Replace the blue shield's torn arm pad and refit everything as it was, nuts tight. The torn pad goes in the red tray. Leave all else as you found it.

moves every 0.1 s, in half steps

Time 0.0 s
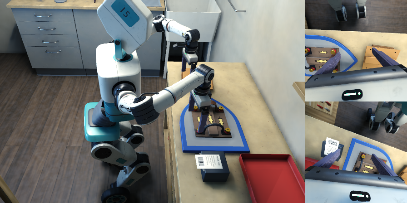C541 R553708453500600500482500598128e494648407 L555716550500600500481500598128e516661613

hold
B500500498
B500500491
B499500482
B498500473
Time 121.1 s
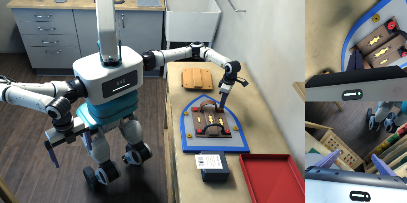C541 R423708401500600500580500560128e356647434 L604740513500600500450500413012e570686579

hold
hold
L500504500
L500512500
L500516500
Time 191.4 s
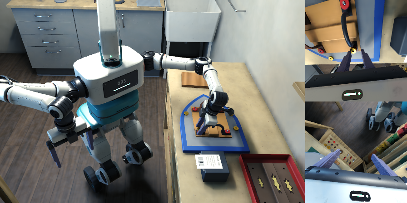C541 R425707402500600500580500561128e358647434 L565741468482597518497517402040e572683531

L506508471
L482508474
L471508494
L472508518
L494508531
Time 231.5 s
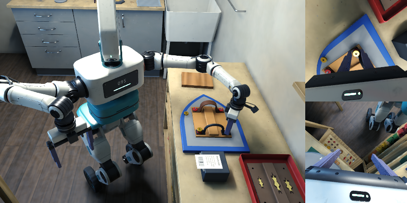C541 R425708401500600500580500561128e358647434 L604745470499600500456500410036e574684539

L500500500500416500500
L500500500500410500500
L500502500500430500500
L500502500500466500500
L500500500
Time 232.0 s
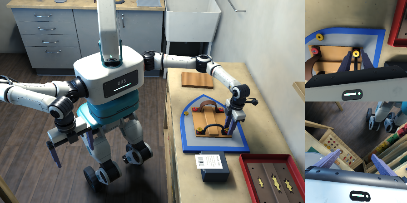C541 R425708401500600500580500561128e358647434 L604745470499600500518500402036e574684539

hold
hold
hold
L500500500502500498464
hold
L498500500
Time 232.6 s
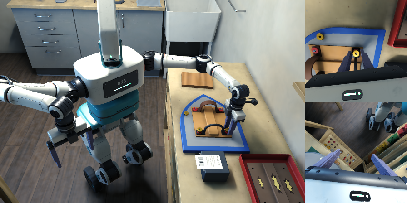C541 R425708401500600500580500561128e358647434 L604745470500600500518500402036e574684539

L498500500500506500500
L500500500500528500500
L500500500500552500500
L500500500500564500500
L500500500500566500500
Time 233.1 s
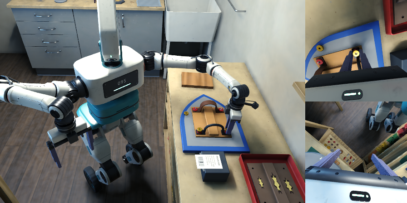C541 R425708401500600500580500561128e358647434 L604745470501600500480500402027e574684539

L500500500500566500500
L500500500500560500500
L500500500500538500500
hold
hold
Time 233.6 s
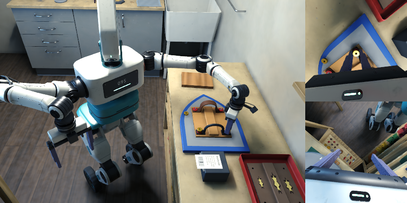C541 R425708401500600500580500561128e358647434 L604745470501600500448500415027e574684539

hold
hold
hold
hold
L500500500500502500513
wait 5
L500492500
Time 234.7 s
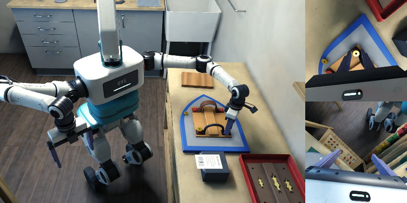C541 R425708401500600500580500561128e358647434 L604745470501600500447500415040e574684539

L500478502
L506464513500490500500
L515456532500472500500
L525464557500452502500
L534484580500432502500
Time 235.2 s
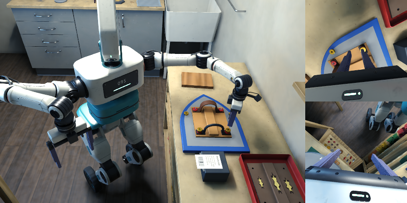C541 R425708401500600500580500561128e358647434 L607736478500600500466500406040e574681544

L538496591500422500500e505498576
L540500595500420500500e503496572
L537500588500426500500e499500563
L531502572500438500500e497506551
L522506553502454500500
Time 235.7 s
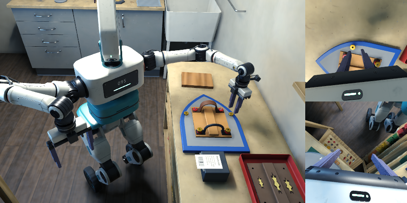C541 R425707401500600500580500561128e358647434 L617736503500600499539499408040e575682563

L513516530502474500500
L506518513500488500500
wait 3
L500500500
hold
hold
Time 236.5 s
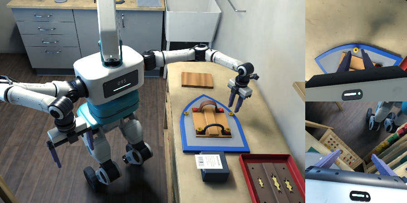C541 R425708401500600500580500561128e358647434 L618738506500600500547500412040e574683566

L500512500
L498524500
L498538502
L500544500500498500500
L500540500
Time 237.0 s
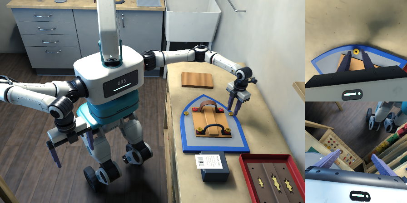C541 R425708401500600500580500561128e358647434 L618746506500600500547500412040e574685567

L498528500
L500514500500500500500
hold
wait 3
L500500500500500500461
hold
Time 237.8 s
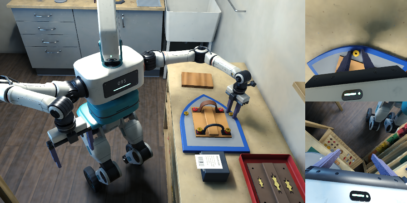C541 R425708401500600500580500561128e358647434 L618750506500600500547500412040e574687567

hold
hold
hold
hold
L500490500
L500476500
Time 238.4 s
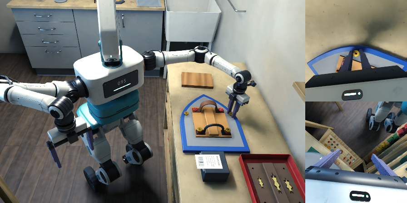C541 R425708401500600500580500561128e358647434 L618749506500600500547500412027e574686567

L494456503
L485434508
L466428517
L444440529
L442460531
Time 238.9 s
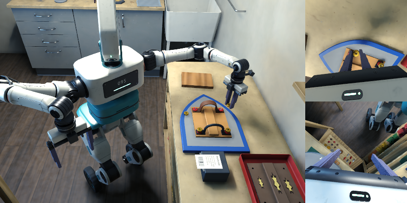C541 R425708401500600500580500561128e358647434 L611734510501600500547500412027e573683573

L457476523
L473488512
L490494503500502502500
L498498500
hold
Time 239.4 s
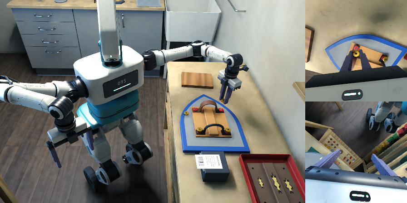C541 R425708401500600500580500561128e358647434 L604730513500600500547500412027e572683577

hold
hold
L500510500
L500522500
L502538500500498500500
L502548500
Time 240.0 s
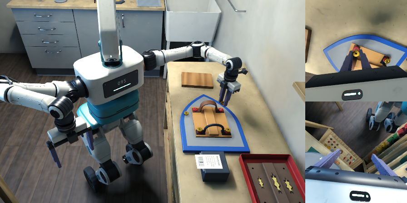C541 R425708401500600500580500561128e358647434 L604736513500600500547500412027e572684578

L500542500
L500532500
L500524500
L500518500500506500500
L500510500500538500500
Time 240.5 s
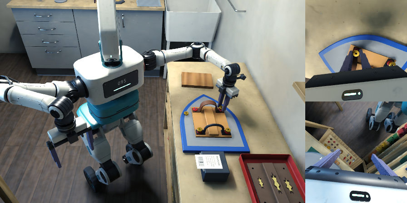C541 R425708401500600500580500561128e358647434 L604744513500600500542500409027e571687579

L500502500500570500500
L500502500500584500500e498496502
L500502500500588500500
L500502500500588500500
L500502500500582500500
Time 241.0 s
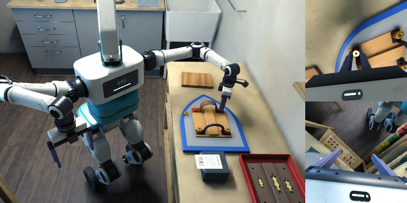C541 R425708401500600500580500561128e358647434 L604744513500600500464500407027e571686579

L500502500500550500500
L500502500500518500500
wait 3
L500502500500500500512
hold
hold
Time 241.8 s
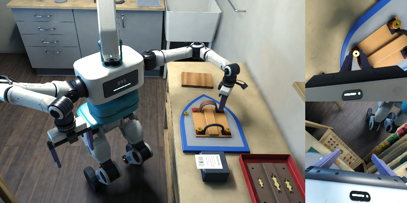C541 R425708401500600500580500561128e358647434 L604744513500600500450500413027e571687579

hold
hold
hold
L500490500500484500500
L500476500500456500500
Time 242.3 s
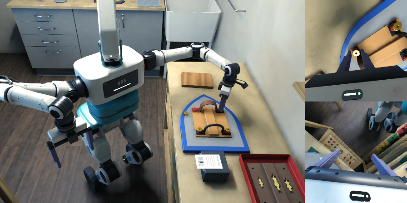C541 R425708401500600500580500561128e358647434 L604743513500600500459500409039e571687579

L503474495503448493500
L506486489510456482500
L508498485517464475500e509484464
L506502487521468475500
L505506491515476480500
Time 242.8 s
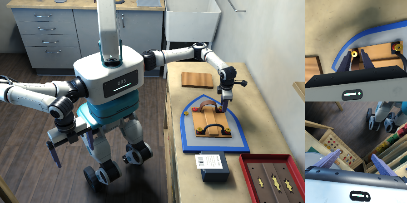C541 R425708401500600500580500561128e358647434 L606740510516598515497515401039e573684572

L501514496507488491500
L502514500
hold
hold
hold
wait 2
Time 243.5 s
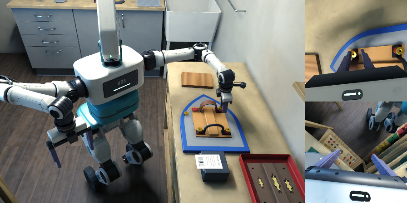C541 R425708401500600500580500561128e358647434 L606741510518597517501518402039e574684570

L512506502
L523506503
L523508489
L514508474
L492508473
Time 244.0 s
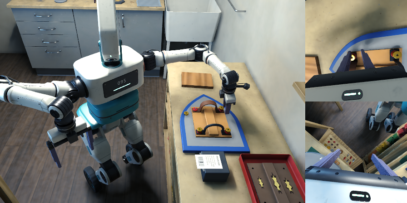C541 R425708401500600500580500561128e358647434 L609741507517597518501518402039e574683566

L472508486
L471508510
L486508528
L510508529
L531508518
